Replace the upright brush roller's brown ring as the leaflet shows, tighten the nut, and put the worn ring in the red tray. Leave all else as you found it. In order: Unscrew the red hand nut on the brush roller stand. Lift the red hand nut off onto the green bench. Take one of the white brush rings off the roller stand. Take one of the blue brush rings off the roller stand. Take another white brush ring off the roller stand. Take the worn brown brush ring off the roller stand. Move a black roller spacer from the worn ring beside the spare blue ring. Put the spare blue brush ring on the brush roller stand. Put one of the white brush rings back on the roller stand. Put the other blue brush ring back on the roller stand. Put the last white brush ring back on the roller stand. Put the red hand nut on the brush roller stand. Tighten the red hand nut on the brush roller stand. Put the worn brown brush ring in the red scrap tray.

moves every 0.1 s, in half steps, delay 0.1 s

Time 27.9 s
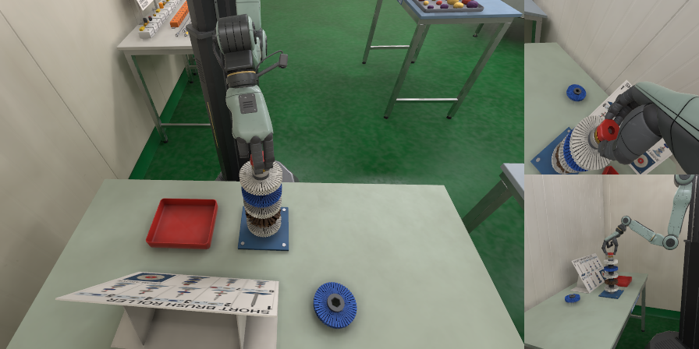C549 R494615359499600500523500403038t519526649i531583650m508585650r486552567e488596465

R500500500501428499500i499492498
R500500500501424499500t501516496
R500500500500420500500t501515497i499493498m500493498
R500500500500414500500t500507499i500497500m500497499
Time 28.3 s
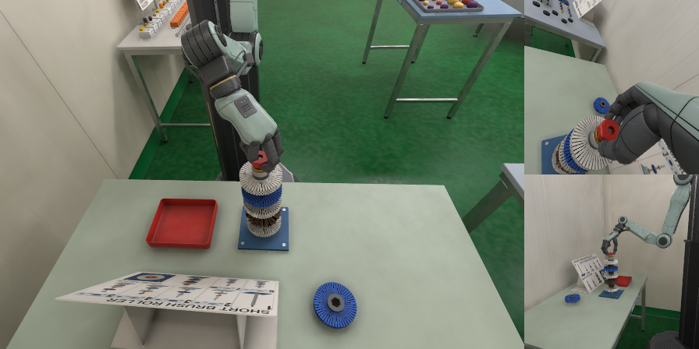C549 R494615359500600500573500431038t520526649i531583650m508585650r486552567e484594455

R500500500503408500500t500501500i500500501m500501500
R501500499503428500500t500499500i500501500
R501500499503466500500m500501500
R500500500503514500500t499500500i500501500m500501500
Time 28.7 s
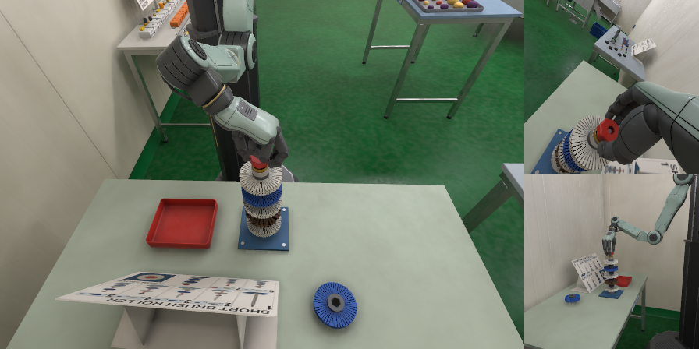C549 R494615358500600499598500481042t520524649i531585650m508586650r486552567e479588439

R501500501501562501500t499500500i500501500m500502500
R501500504500586500500t499496500i500506500m500505500r500499501
R500500503500588500500t500493500i500509500m500507500r500498505
R500500500500584500500t500495500i500506500m500505500r501497508
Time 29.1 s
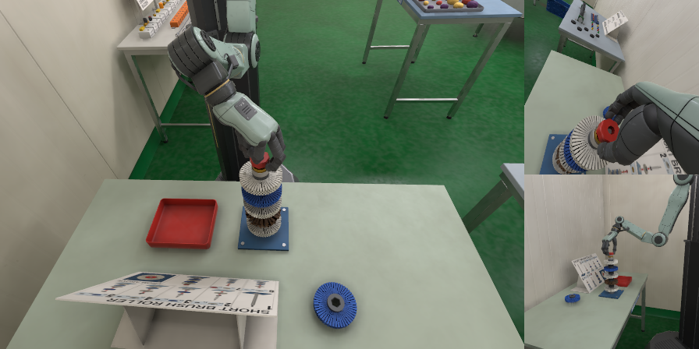C549 R494615359500600501580500439049t519522649i531589650m508590650r486551568e481591448

R501500499499580501500t500498500r501497508
R501500499499574501500t500501500r500499506
R501500501499572501500r500500504
R500500503499572501500
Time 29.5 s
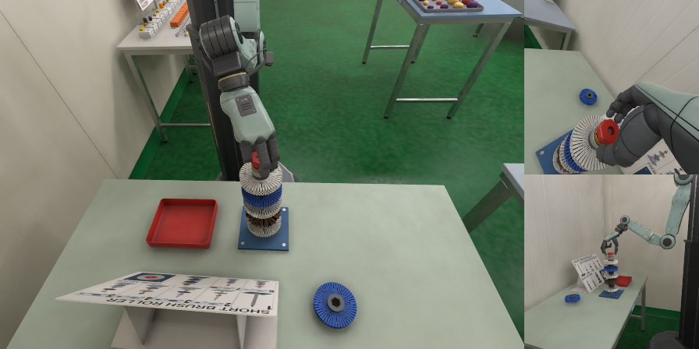C549 R494615358501600501532501405056t519519649i531593650m508593650r486548578e486595461

R500500500499570501500
R500500500499568501500r500500501
R501500499499568501500
R501500499500568503500
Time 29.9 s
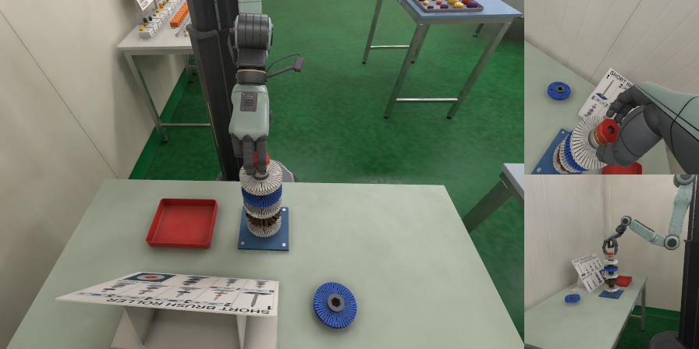C549 R494615359501600500479500402055t519519649i531593650m508593650r487549580e489596466

R500500500501572501500
R500500500501576501500
R501500499501578501500t500502500i500497500m500498500
R501500499501584501500t500506500i500494500m500494500
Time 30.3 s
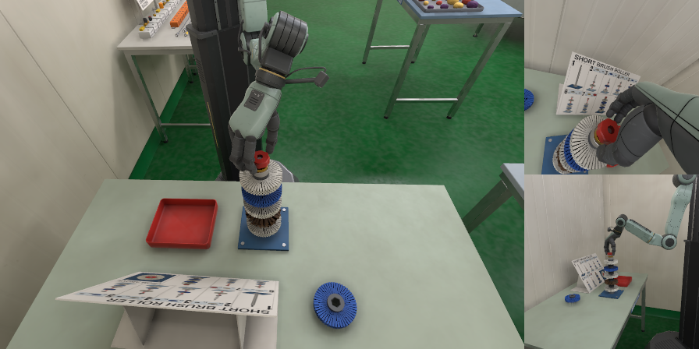C549 R494615359501600500430500429055t519519649i531593650m508593650r487549580e493595460

R500500500501586501500t500509500m500491500
R500500500501560501500t500505500i500494500m500494500
Rt500499500i500494500m500495500
R500498500501504501500t501510498i499494499m500495498r500500499
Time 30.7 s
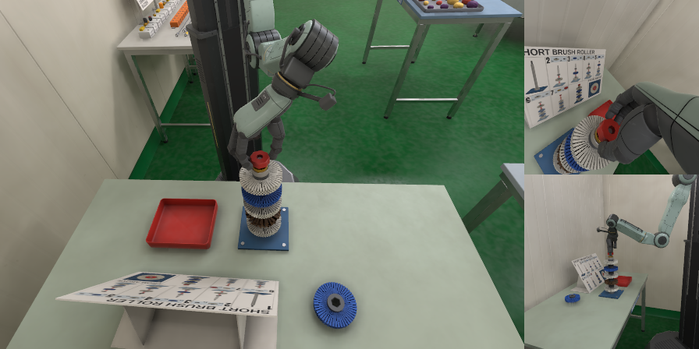C549 R494615358500600499404500472042t519525649i531586650m508586650r487549580e498591448

Rt502524494i498490497m500489496r500500496
R501498501500498500500t503530492i498488497m499487495
R501498501500468500500t502527493i499489497m499488496r500500496
R500498503501432499500i499488497m500487495r500500497
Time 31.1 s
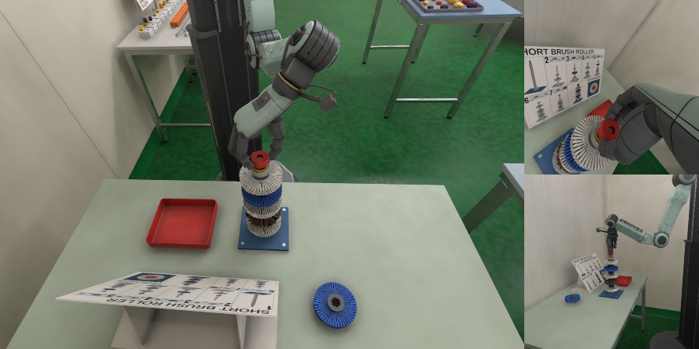C549 R494615358500600500405500468038t519527648i530584650m508585650r487549576e499591447

R500498503500418500500t501518496i499491498m500490497r500500497
R499498501499418499500t501520496m500489497r500501497
R500498500499420499500t500521495i499490498r500501497
R501498501499426499500r500501497
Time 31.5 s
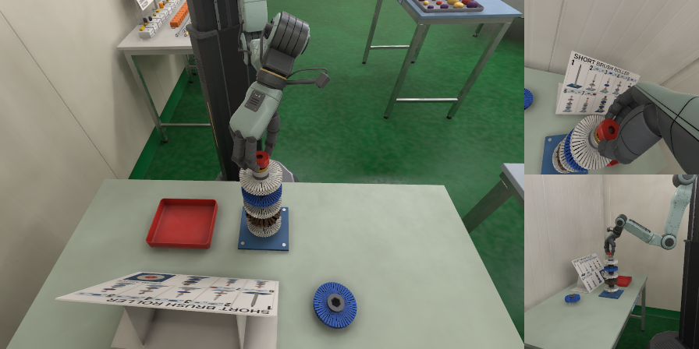C549 R494615359500600501441501420038t520527649i531584650m508585650r487549572e493595460

R501498501499430499500t500520495i499491498m500490497r500501497
R500498500499432499500t500518496i499492498m500490497r500501497
R500498500499432499500t500517496m500491497r500501498
R500498500500432500500t500516496r500501499
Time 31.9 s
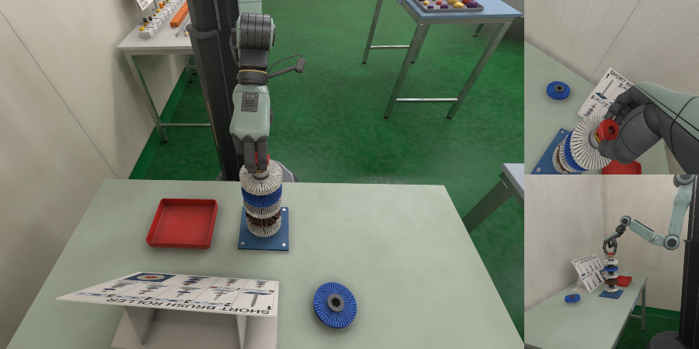C549 R494615359500600500491500400038t519527649i531584650m508585650r487551568e489596466

R500498500500432500500
R500498500499428499500
R499498501499426499500t501519496
R500498500501424499500t501520496m500490497
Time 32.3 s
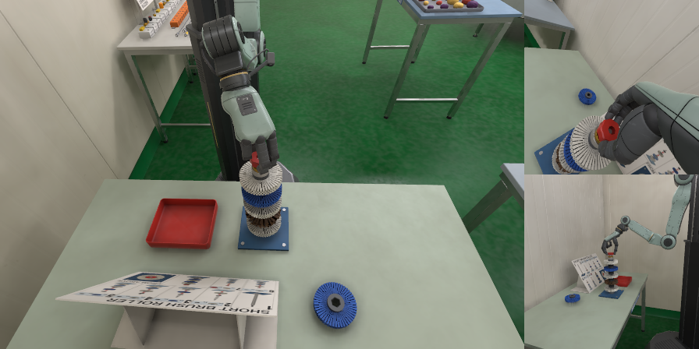C549 R494615359500600499544500410038t519526648i531583650m508585650r487551568e486595462

R500498500503422500500t501521495i499491498
R500498500501418499500t500514497i499495499m500493498
R500498500501412499500t500503500i500499500m500498500
R500498500500416500500t500499500i500501500m500501500
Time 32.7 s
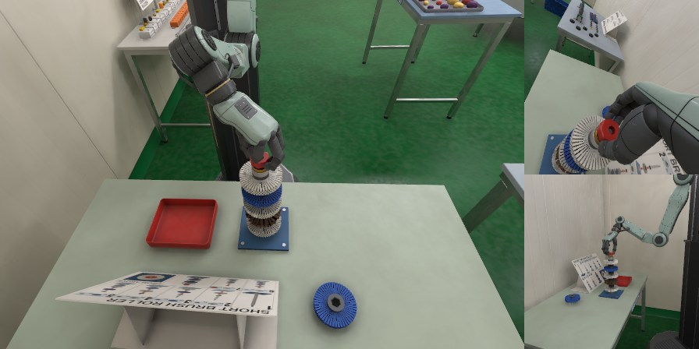C549 R494615359500600499588500453039t519526649i531584650m508585650r487551568e482592449

R501498499501450501500
R501498499503494500500t499500500i500501500m500501500
R501500501503542500500t499500500i500501500m500501500
R500500503501578501500t499498500i500504500m500504500
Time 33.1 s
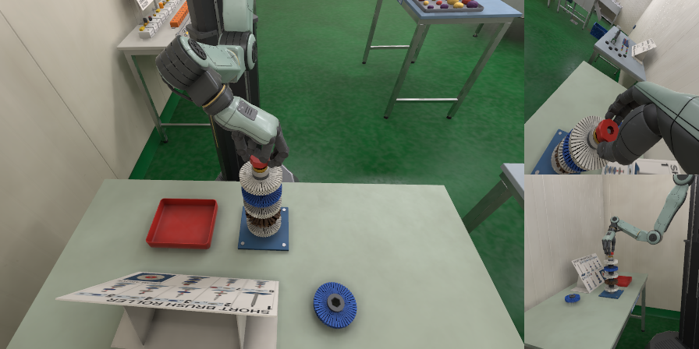C549 R494615358500600500597500475043t520523649i531585650m508586650r487551568e479588439

R500500503500588500500t500494500i500507500m500507500r500498504
R501500501500586500500t500495500i500506500r500497507
R501502501499582501500r500497508
R500502500499576501500r500499507
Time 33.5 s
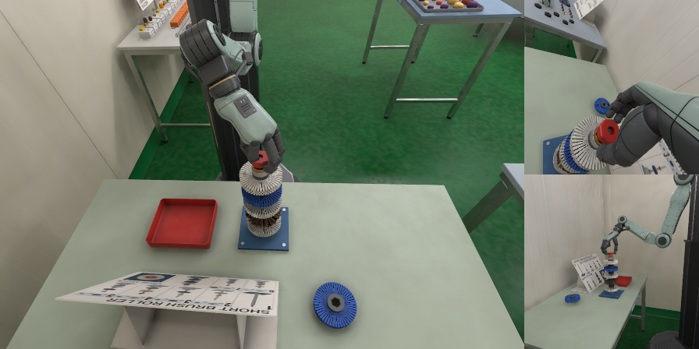C549 R494615359500600501562500421054t519519649i531592650m508593650r487549573e483593454

R500502500499574501500r500500505
R501500501499572501500
R501500501499570501500
R500500500499570501500
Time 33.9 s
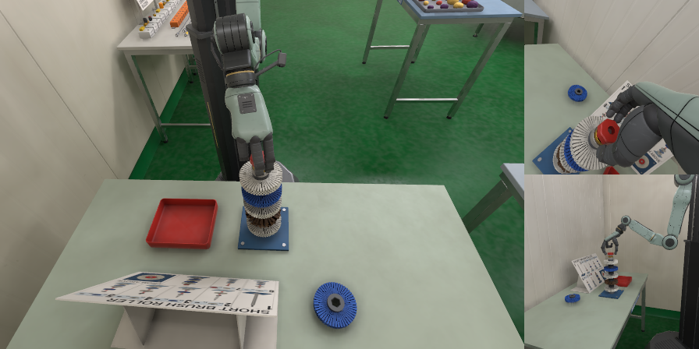C549 R494615359500600500511500401055t519518649i531593650m508593650r487548579e487596464

R500500500499570501500
R500500500500570500500t500501500
R500500500501572501500
R500500500500576503500
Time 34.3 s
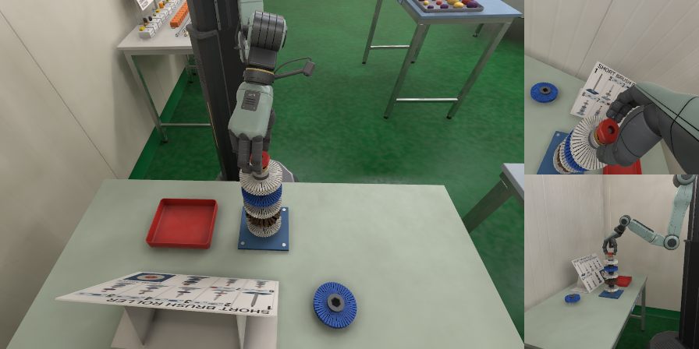C549 R494615359501600500458500409055t519519649i531593650m508593650r487548579e490596465

R501500499500580503500t500501500i500499500m500499500
R501500499501584501500t500505500i500496500m500495500
R501500499501588501500t500508500i500492500m500492500
R501500501501568501500t500505500i500495500m500494500
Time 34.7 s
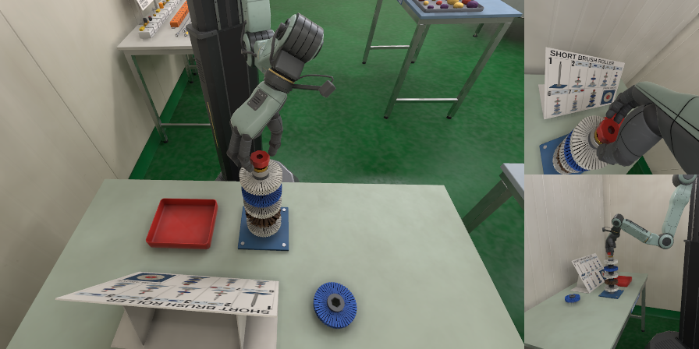C549 R494615359501600499413500451049t519522649i531590650m508590650r487548579e495593455

R500498500501532501500t500505500i500495500m500494500
Rt501506499m500496499
Rt502520495i499491498m499490496r500501497
Rt503532490i498486496m499484494r500500496
